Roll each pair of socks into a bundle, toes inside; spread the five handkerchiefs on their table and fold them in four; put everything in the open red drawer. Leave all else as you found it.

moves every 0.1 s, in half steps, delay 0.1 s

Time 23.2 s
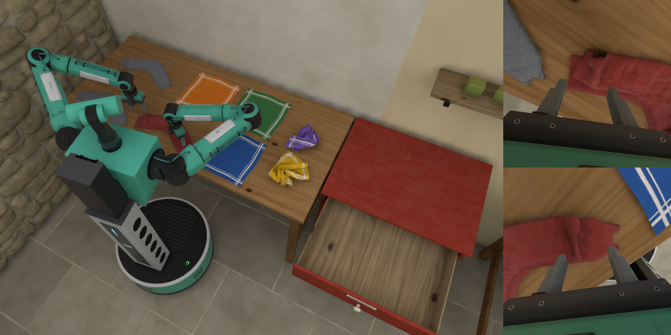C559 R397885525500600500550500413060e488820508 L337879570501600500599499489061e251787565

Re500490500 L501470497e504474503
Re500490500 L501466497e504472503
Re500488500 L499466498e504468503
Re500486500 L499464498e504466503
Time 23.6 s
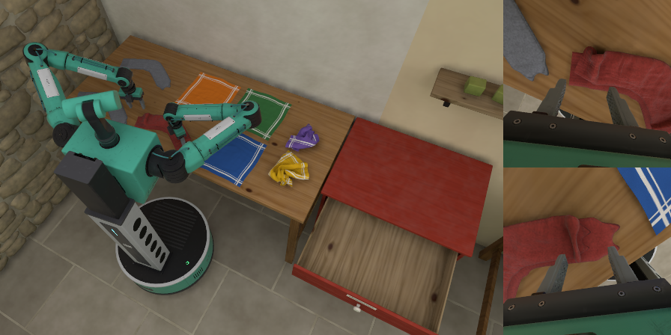C559 R397885524500600500550500413060e487818508 L337872570500600500599499489061e251781565

Re500486500 L501460497e505464502
Re498486501 L501458497e505462502
Re498486501 L499458498e504460503
Re497484499 L499456498e504458503
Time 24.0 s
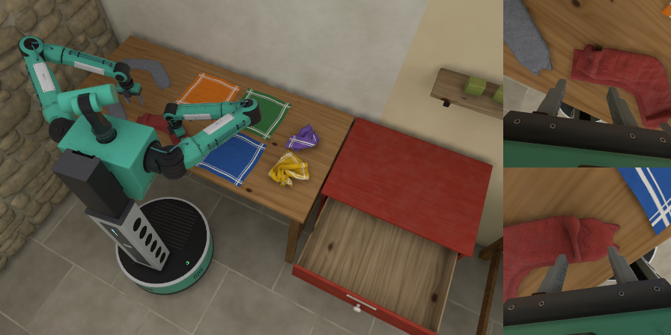C559 R397885525500600500550500413060e487814508 L337863570500600500599500489061e251772565

Re497484499 L501454497e504458503
Re497484499 L501454497e504458503
Re497482499 L499454498e504456503
Re497482499 L499454498e503456501
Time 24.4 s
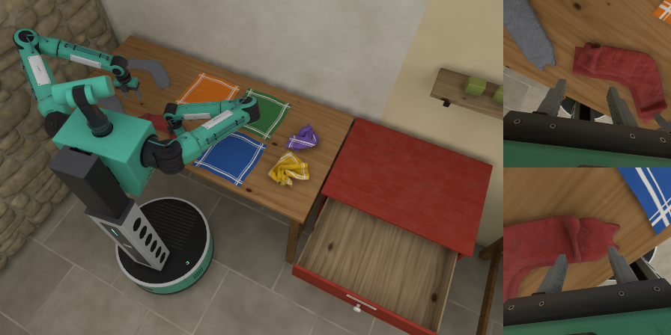C559 R397885525500600500550500413060e486811508 L337854570501600500599499489061e251762565

Re497482499 L501452497e503458501
Re496484497 L501452497e503458501
R498498496e496484497 L499454498e504458503
Re496482497 L499454498e504458503
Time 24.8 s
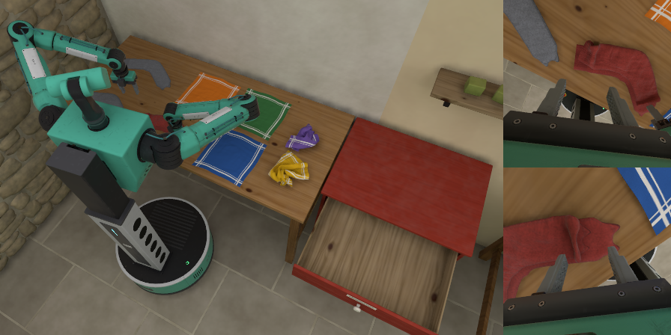C559 R397885525500600500550500413060e485807508 L337844570501600500599499489061e251752565

Re496480497 L501456497e505456504
Re496480497 L501456497e506458504
Re496480497 L499458498e504460503
Re496482497 L499460498e504464503
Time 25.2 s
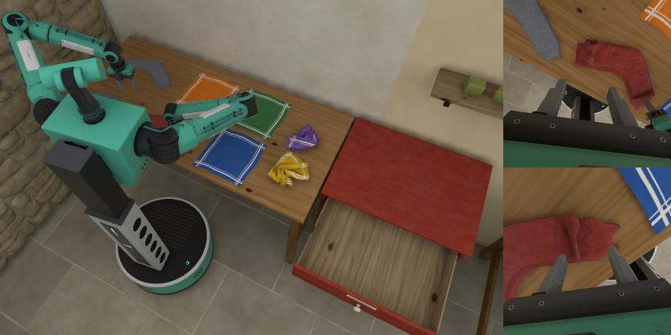C559 R397885525500600500550500413060e484803508 L337834570500600500599499489061e251743565

Re496484497 L501462497e504466503
R501498497e496484497 L501464497e504468503
Re496484497 L501466497e504470503
Re496486497 L501470497e503472501
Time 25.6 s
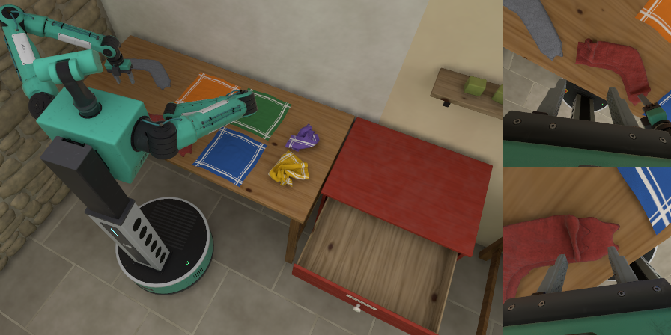C559 R397885525500600500550500413060e483799508 L337826570501600500599499489061e251735565

Re497488499 L499472498e503476501
R499496498e497488499 L499474498e503478501
Re497488499 L501476497e504480503
L500480496e503482501
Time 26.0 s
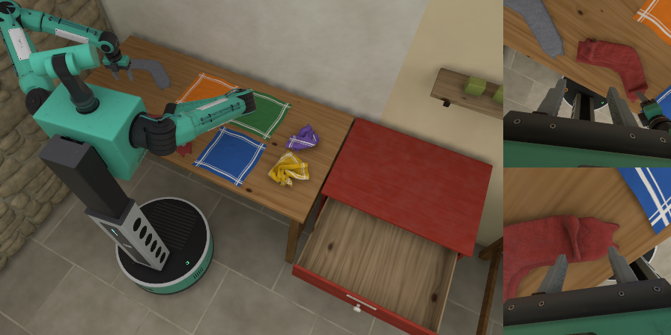C559 R397885525500600500550500413060e482797507 L337821570501600500599499489061e251729565

R501498497 L500484496e503488501
L501488497e504492503
L499490498
L499494498
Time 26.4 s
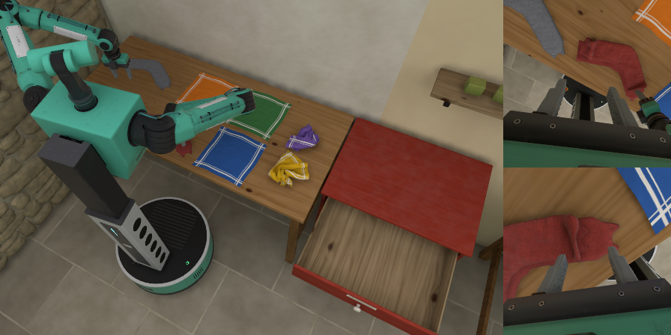C559 R397885525500600500550500413060e481795507 L337818570501600500599499489061e251725565

hold
hold
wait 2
L501498497500502500500
L499500498500504500500
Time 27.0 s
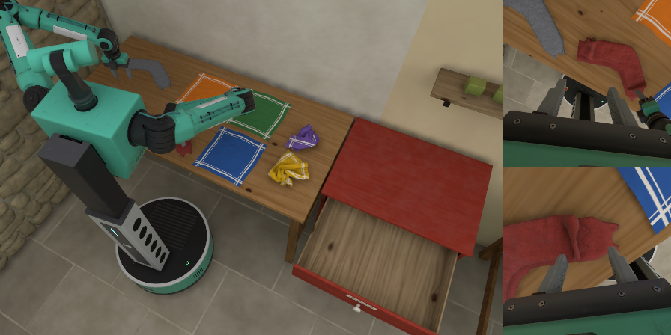C559 R397885525500600500550500413060e481795507 L336818570501600500599499489061e251725565

L498500496501508497500
L498502496500510496500
L496502497499512494500
L496504497501516493500
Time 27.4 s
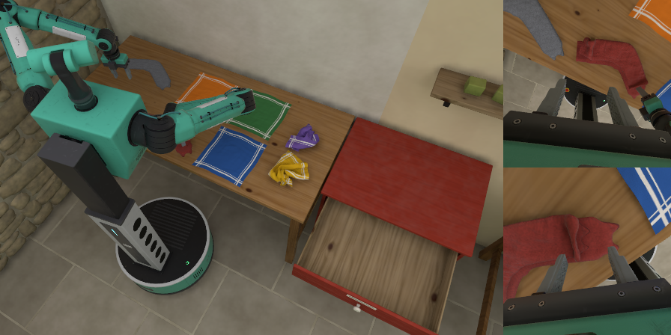C559 R397885525500600500550500413060e481795507 L336818570502600500599498484061e250726564

L495504496500520491500
L494504496500522491500
L492506497502524490500
L493506499504528487500
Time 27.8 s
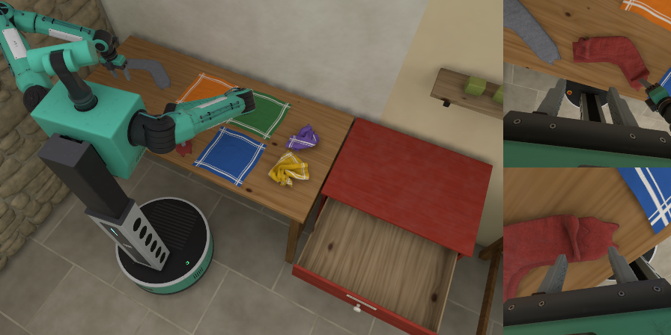C559 R397885525500600500550500413060e481795507 L335820570509600499594491468061e245729563

L491504509508530485500
L485502528516528483500
L477498548527526482500
L471490562537524484500
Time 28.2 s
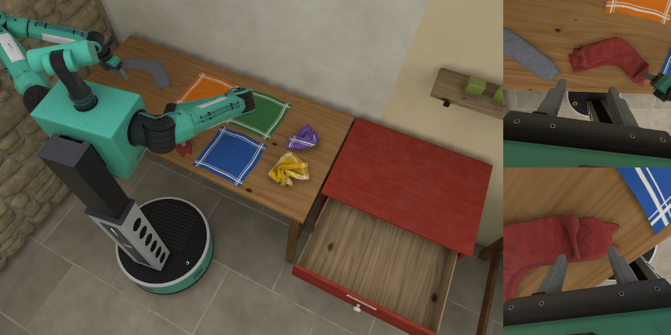C559 R397885525500600500550500413060e481795507 L332821575521598505583484447061e235734559

L468486570542524485500e441520456
L464482570545526486500e443524450
L460478567548526489500e440530445
L459476564552526491500
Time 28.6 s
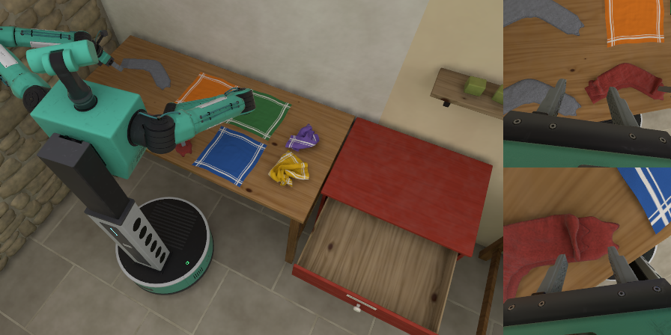C559 R397885525500600500550500413060e481795507 L324818590535589529570496428061e222740548

L456474559555528497500
L455474552556528500500
L455472543560530503500
L456472533562530507500
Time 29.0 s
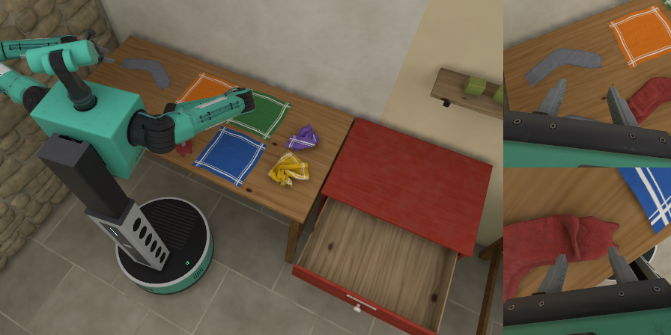C559 R397885525500600500550500413060e481795507 L314813603546571554553527419061e209751534

L458472524563528513500
L464474514565526516500
L470476502567526517500e479580428
L476480492567526522500e485592427
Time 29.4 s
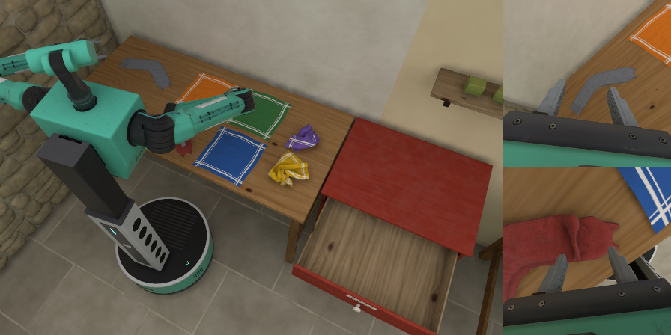C559 R397885525500600500550500413060e481795507 L305808608554546571530568433061e201766518

L481484485570524527500e492594428
L485496483570520536500e502586438
L487510484567516544500e507576447
L493520486565512552500e511572456
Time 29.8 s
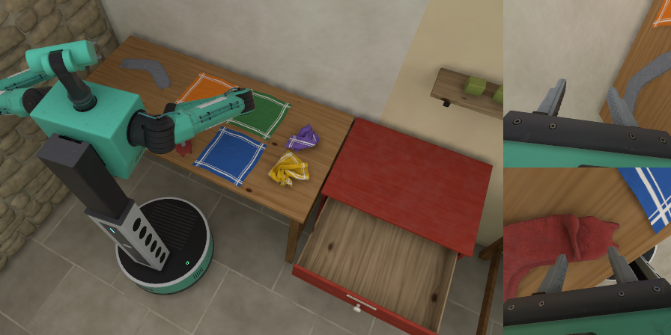C559 R397885524500600500550500413060e481795507 L301807605559520578501597474061e198786502

L495534482564510559500
L496546479561508567500
L499556476560506573500
L503558471559506575500
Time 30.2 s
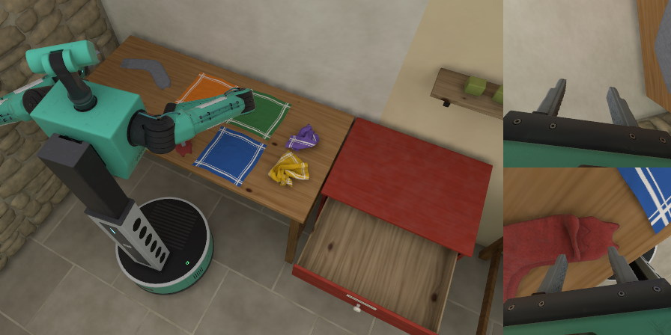C559 R397885525500600500550500413060e481795507 L300817601558512580454586521061e201800493

L508558467560506577500
L514558461558508578500
L520554460557508576500
L524552459556510575500e525544465
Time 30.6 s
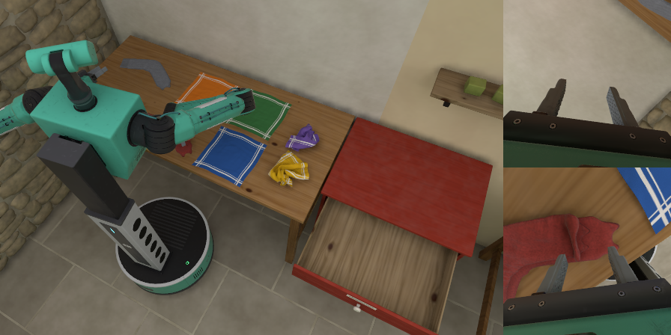C559 R397885525500600500550500413060e481795507 L302830594557510581421531552061e205809485

L529550456556510575500e528544463
L534546451557510572500e527538468
L538544451556512570500e524534472
L542542450554512567500e524532472
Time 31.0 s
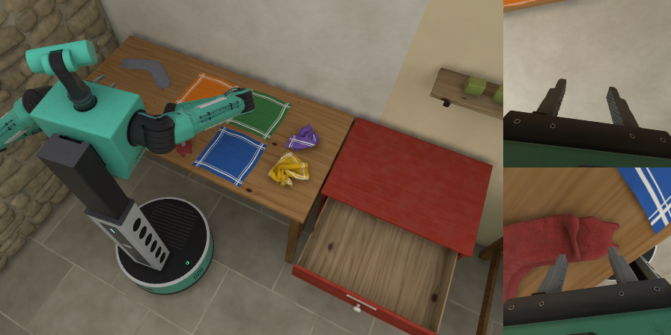C559 R397885525500600500550500413060e481795507 L309842584559508580428462557061e211818477

L543536449553512565500e527532473
L546534449552512563500e527530473
L548530449553512560500e527528475
L548526449552512557500e527526475
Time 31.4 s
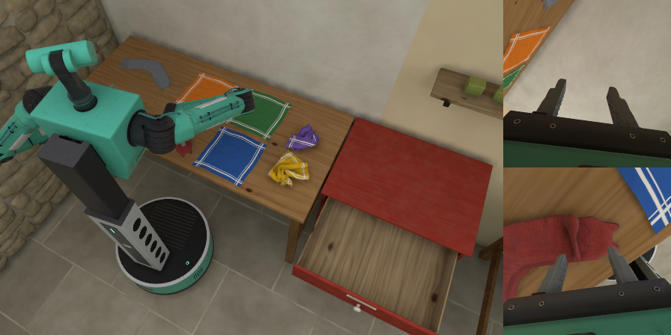C559 R397885525500600500550500413060e481795507 L317849575563506577459418541061e217825470

L550524448551512555500
L549520450549510551500
L550518452547510548500
L548516453545510544500
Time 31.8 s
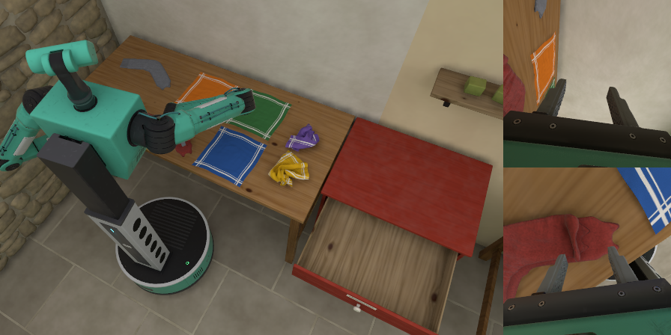C559 R397885525500600500550500413060e481795507 L328855564568505573500400506061e223831464

L546512454543510541500
L543510458541510537500
L540508459541510535500
L539506462539508532500e523516484
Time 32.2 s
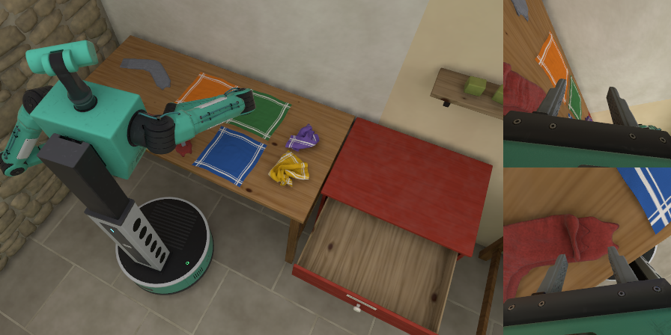C559 R397885524500600500550500413060e481795507 L340859553573503568533411468061e228835460

L537504463534506527500
L535502467531506525500
L529502469528506524500
L525502474526506520500
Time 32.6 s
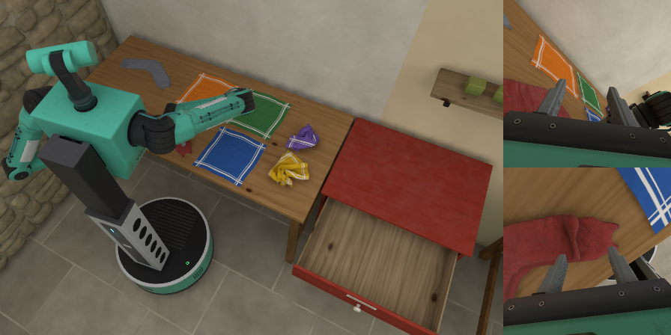C559 R397885524500600500550500413060e481795507 L348860546576501565548431445061e233838456

L522500477522504516500
L520500481518504513500
L516500483514504511500
L512498487511502508500
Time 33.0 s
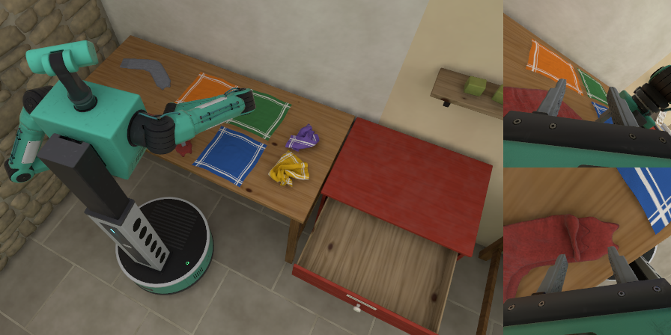C559 R397885525500600500550500413060e481795507 L352860542578501562552445435061e236839454

L507498492507500505500
L504498494
hold
L499500498502502499500
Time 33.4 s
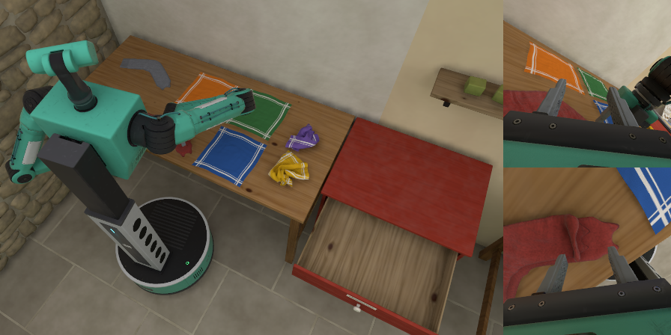C559 R397885524500600500550500413060e481795507 L354860540579500562554452431061e237840453

L499500498
L499498498500500500500
R499502498501500502504
R496514500
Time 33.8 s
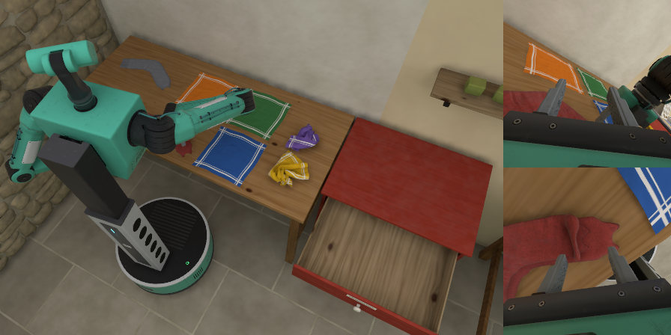C559 R397885525500600500550500413060e481795507 L354860540579500561554452431061e236840454

R493528499503500501503
R489532501503500501500
R492530502503500501503
R492530502503500501500
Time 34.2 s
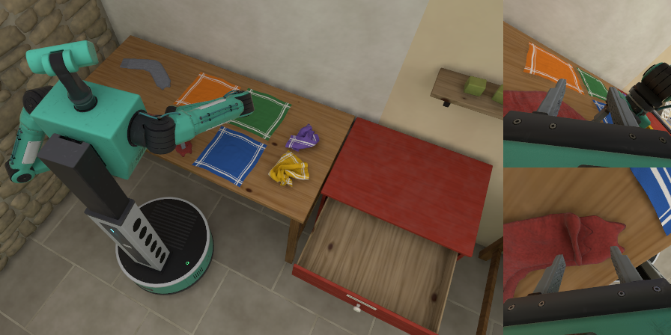C559 R396891525499600501550501413070e480799507 L354860540579500561554452431061e236840454

R492528502
R495522498501500502500
R499516498
R501512497
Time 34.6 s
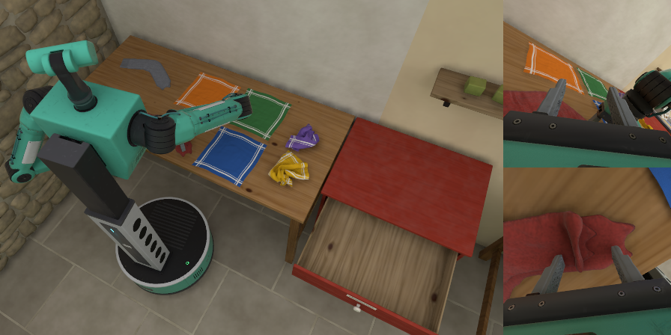C559 R394897525498600502550503413070e477803507 L354860540579500561554452431061e236840454

R501510497
hold
R500500500500500500492
R497500504
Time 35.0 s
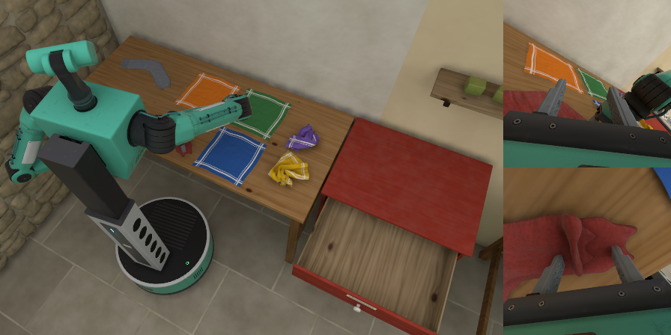C559 R395899525498600502550503413070e477804506 L354860540579500561554452431061e236840454

R496500505500500500491
R496500505
R496500506499500498490
R495498507499500498490
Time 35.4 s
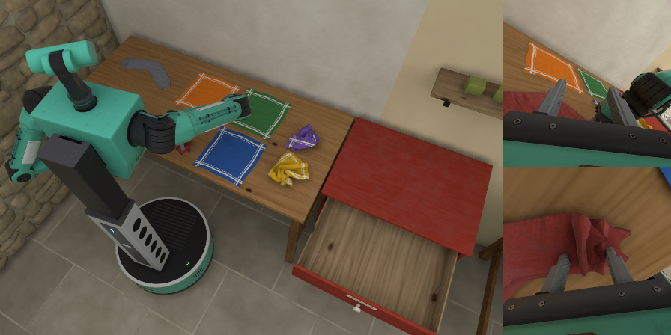C559 R394899527498600502550503413044e476804507 L354860540579500561554452431061e236840454

R495500507500500500490
R495500507500500500490
R496500505497500499493
R496500506
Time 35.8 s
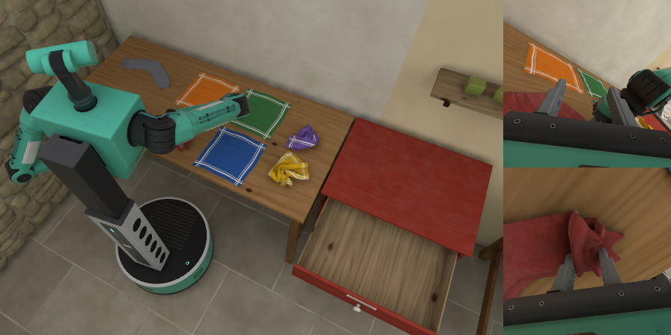C559 R393899529499600502550502413027e475804508 L354860540579500561554452431061e236840454

R495500507500500500492
R495500507
R496500506499500498491
R495500507499500498491
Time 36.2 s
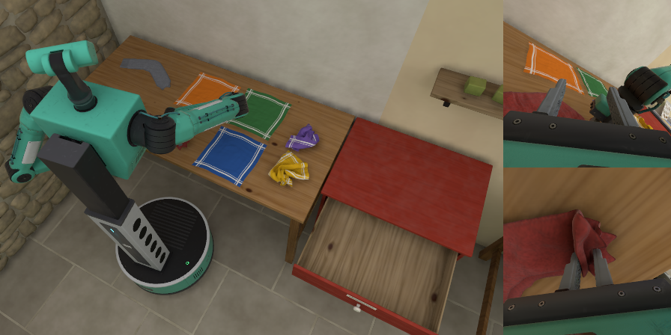C559 R392899530499600501550501413010e474804510 L354860540579500561554452431061e236840454

R496500506
hold
R500500500
R500500500500500500497
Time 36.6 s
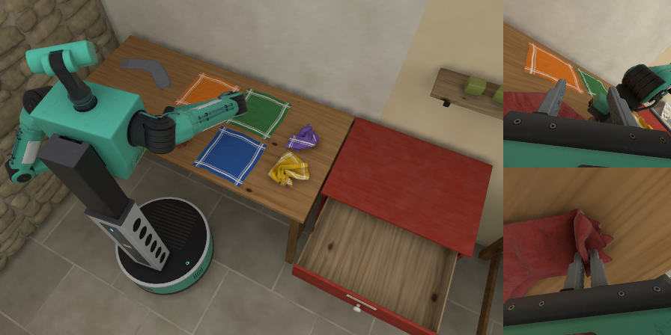C559 R391899531500600500550500413009e472804511 L354860540579500561554452431061e236840454

hold
hold
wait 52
R498474501500498500500
R498450505500496500500e506466512
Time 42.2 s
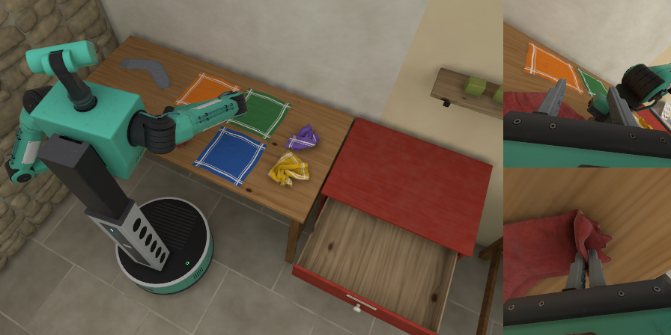C559 R391899532500600500550500413006e472804511 L354860540579500561554452431061e236840454

R496440509500496500500
R493440508500496500500
R490444507500496500500
R489446510
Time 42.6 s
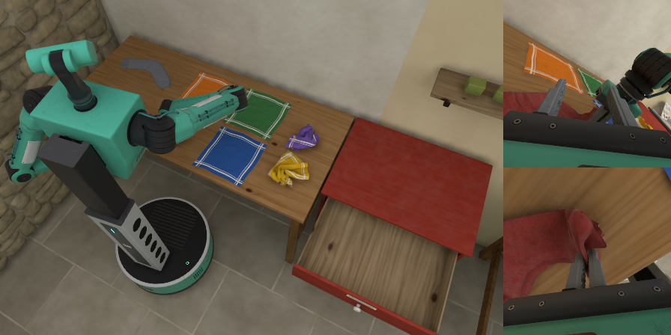C559 R390887533500600500552500415006e474797514 L354860540579500561554452431061e236839454

R488448513500496500500
R488450513500496500500
R487452514500496500500
R485456514500496500500
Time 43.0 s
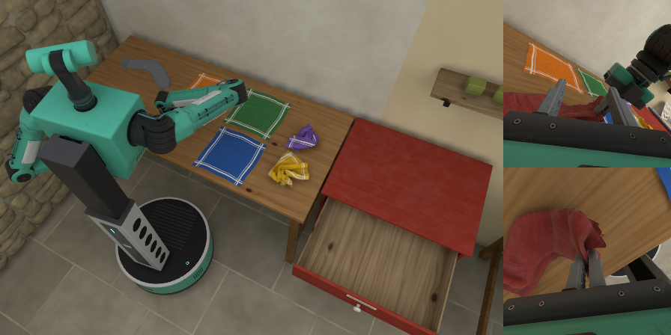C559 R388877536499600500554500416006e473791516 L354860540579500561554452431061e236839454

R483458515500496500500
R483460515500496500500
R480460517
R476462519500496500500
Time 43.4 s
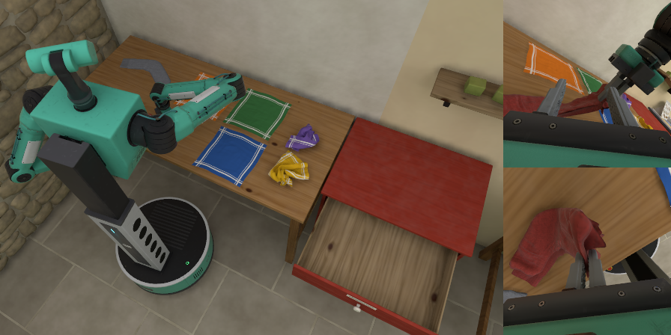C559 R384866540500600500557500418006e471786520 L354860540579500561554452431061e236839454

R474466520
R472466524500496500500
R470466524500496500500
R469468527500496500500
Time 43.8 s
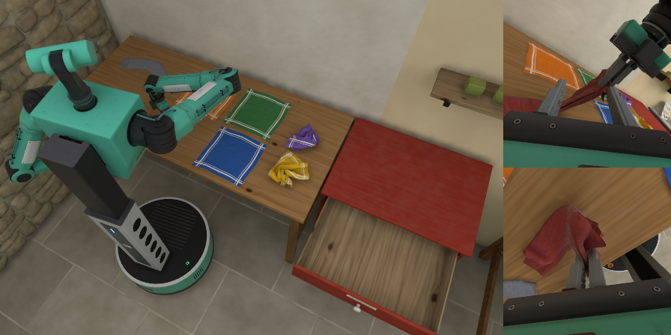C559 R378859545499600500559500419006e466782524 L354860540579500561554452431061e236839454

R466472526500496500500
R468476525
R479484515502498499500
hold
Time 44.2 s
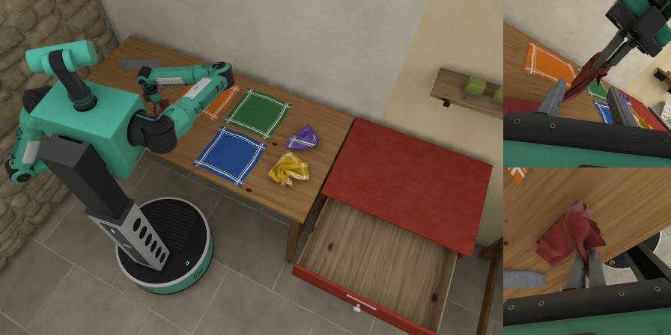C559 R372853550500600500561500421006e459779529 L354860540579500561554452431061e236839454

hold
hold
hold
hold
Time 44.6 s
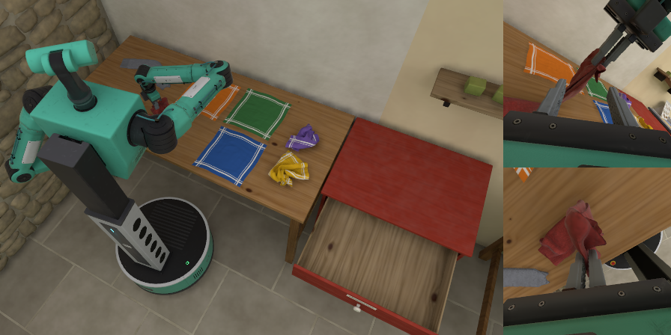C559 R370852552500600500561500421006e458779530 L354860540579500561554452431061e236839454

R504500498
hold
hold
hold
L515500508
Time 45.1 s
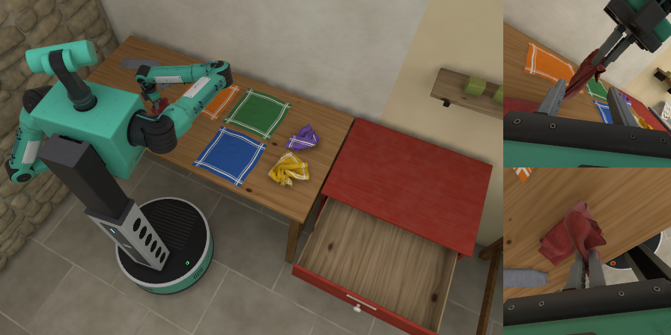C559 R370852552500600500561500421006e458779529 L354860540579500561554452431061e236839454

L530502519
R501498497 L534500523498500501500
L533500521
L533500521
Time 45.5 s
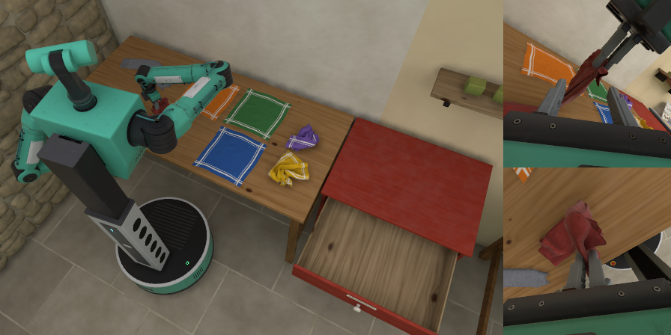C559 R370852552500600500561500421006e458779529 L359860544579500561554452431061e241844456

L533502521497500499500
L532502519
L532500522
L532500522
